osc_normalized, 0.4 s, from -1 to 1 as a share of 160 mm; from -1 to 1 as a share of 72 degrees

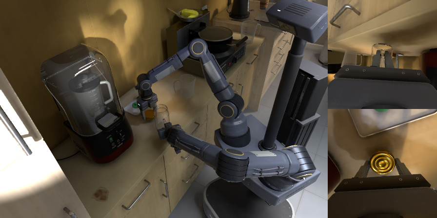R 414 -469 34, 0 0 -100, -96 -28 1, 74. L 392 -306 42, -13 -81 -58, 99 -16 0, 12. Base. Camera 732 514 957, -29 -70 -66, -89 44 -8

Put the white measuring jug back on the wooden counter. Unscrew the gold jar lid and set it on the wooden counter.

[0.000, -0.001, -0.107, -0.001, -0.003, -0.003, -0.74, 0.000, 0.000, 0.000, 0.000, 0.000, 0.000, 1.00, 0.000, 0.000, 0.000]
